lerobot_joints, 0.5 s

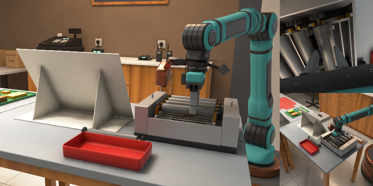R joints -6 13 88 0 79 67, 787 71 81, -1 0 -100, 88 48 0, 37. Camera 1440 533 296, -65 -73 -21, -75 67 3
{"j1.pos": -5.5, "j2.pos": 13.2, "j3.pos": 87.8, "j4.pos": 0.2, "j5.pos": 79.0, "j6.pos": 66.6, "grip.pos": 34}

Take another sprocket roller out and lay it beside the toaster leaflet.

{"j1.pos": -5.7, "j2.pos": 13.2, "j3.pos": 88.2, "j4.pos": -0.3, "j5.pos": 78.4, "j6.pos": 66.8, "grip.pos": 0}
